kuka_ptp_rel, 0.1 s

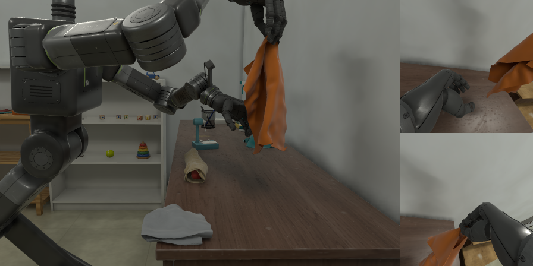R joints 93 32 -54 97 35 -115 63, 568 -230 1187, 22 -13 -97, 84 -48 26, 0, tips 15 43 124, 25 50 126, 4 48 125, -13 47 121, -28 49 109. L joints 60 22 -66 103 30 -52 103, 526 -95 959, 7 -80 -59, -99 -10 3, 34, tips 15 -22 125, 21 -72 126, 4 -71 126, -13 -72 122, -27 -74 109. Torso joints 279. Base. Camera 374 -993 1108, 4 98 -18, 100 -3 1

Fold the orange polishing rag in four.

R: PTP_REL {A1 2.92, A2 0.19, A3 -3.95, A4 -0.91, A5 2.42, A6 0.05, A7 3.24}
R: GRIP(0.2)
L: PTP_REL {A1 -0.10, A2 -0.53, A3 0.23, A4 0.27, A5 -1.20, A6 -1.08, A7 1.03}
L: GRIP(34.3)
SET_torso({t1 -1.4})
